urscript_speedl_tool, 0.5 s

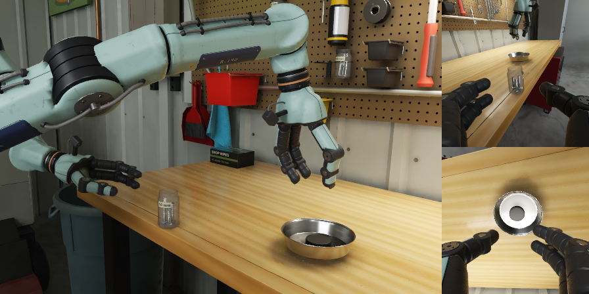R 186 186 737, 26 96 7, -49 7 87, 57, tips 0 -40 176, 15 39 178, -15 39 178. L -241 261 907, 94 21 -28, -29 0 -96, 84, tips 0 54 177, 15 -53 178, -15 -52 178. Camera 352, 0 18 98, 100 -1 0

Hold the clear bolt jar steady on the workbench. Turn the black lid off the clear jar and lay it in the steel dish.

halt
